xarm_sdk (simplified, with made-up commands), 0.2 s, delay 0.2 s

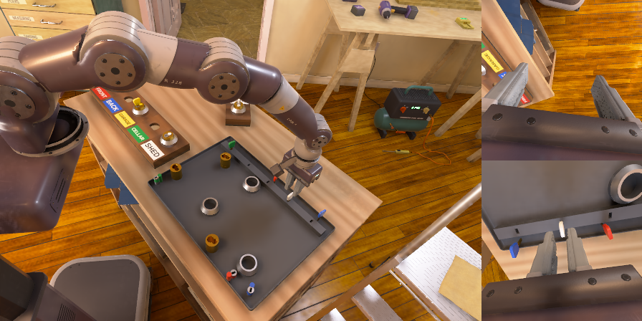R 96 -719 891, 0 0 -100, 81 58 0, 19. L 345 59 1100, 0 0 -100, 0 100 0, 94. Base. Camera -358 -466 1555, 64 -13 -76, -11 -99 7
right.set_servo_cartesian([96.0, -719.1, 891.1, 179.8, 0.0, 125.6])
right.set_gripper_position(174)
left.set_servo_cartesian([344.9, 58.6, 1100.4, 180.0, 0.0, 180.0])
left.set_gripper_position(850)
base.move(0.0, 0.0, 0.0)

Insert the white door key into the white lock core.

right.set_servo_cartesian([96.7, -719.8, 868.0, 179.8, 0.0, 125.6])
left.set_servo_cartesian([345.0, 58.5, 1100.4, 180.0, 0.0, 180.0])
